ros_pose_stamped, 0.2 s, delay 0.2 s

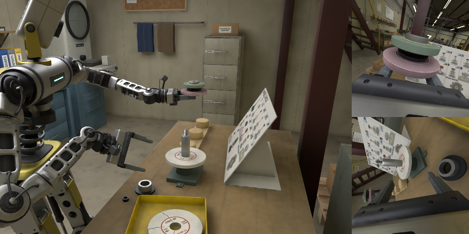R 413 -80 111, 84 32 -44, -23 -53 -82, 90. L 597 341 219, 100 -3 4, -3 -100 0, 69. Base. Camera 530 -949 544, -1 95 -32, 100 1 -1
right_pose: {position: {x: 0.4126, y: -0.0803, z: 0.1111}, orientation: {x: -0.786, y: 0.323, z: -0.384, w: 0.361}}
right_gripper: {position: 0.0900}
left_pose: {position: {x: 0.5973, y: 0.3413, z: 0.2187}, orientation: {x: 0.693, y: -0.011, z: 0.721, w: 0.013}}
left_gripper: {position: 0.0686}
base: {forward: 0.0000, left: 0.0000, turn_left: 0.000}

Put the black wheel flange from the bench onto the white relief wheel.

right_pose: {position: {x: 0.3874, y: -0.1051, z: 0.0979}, orientation: {x: -0.914, y: 0.182, z: -0.328, w: 0.158}}
left_pose: {position: {x: 0.5966, y: 0.3409, z: 0.2220}, orientation: {x: 0.690, y: -0.011, z: 0.724, w: 0.013}}
left_gripper: {position: 0.0587}
base: {forward: -0.0002, left: 0.0000, turn_left: 0.000}
